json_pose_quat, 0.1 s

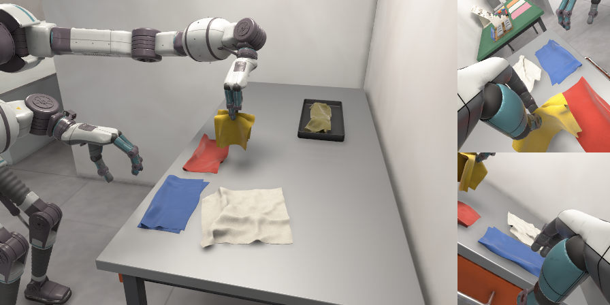R 692 -192 943, 42 1 -91, 91 2 42, 76, tips 21 9 153, 30 105 155, 6 105 154. L 936 102 1024, 0 0 -100, -1 100 0, 0, tips 22 -50 152, 24 -70 154, 9 -56 79. Base. Camera 1188 -983 1435, -22 87 -44, 97 24 0
{"right": {"position": [0.692, -0.192, 0.943], "rotation": [0.148, 0.681, 0.700, 0.153], "gripper": 0.076, "thumb": [0.021, 0.009, 0.153], "index": [0.030, 0.105, 0.155], "middle": [0.006, 0.105, 0.154]}, "left": {"position": [0.936, 0.102, 1.024], "rotation": [0.001, -0.004, 1.000, -0.002], "gripper": 0.000, "thumb": [0.022, -0.050, 0.152], "index": [0.024, -0.070, 0.154], "middle": [0.009, -0.056, 0.079]}, "base": [0.000, 0.000, 0.000]}

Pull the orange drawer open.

{"right": {"position": [0.676, -0.170, 0.918], "rotation": [0.176, 0.675, 0.693, 0.185], "gripper": 0.069, "thumb": [0.021, 0.013, 0.153], "index": [0.030, 0.101, 0.155], "middle": [0.006, 0.101, 0.154]}, "left": {"position": [0.936, 0.103, 1.025], "thumb": [0.023, -0.068, 0.145], "index": [0.028, -0.052, 0.146]}}
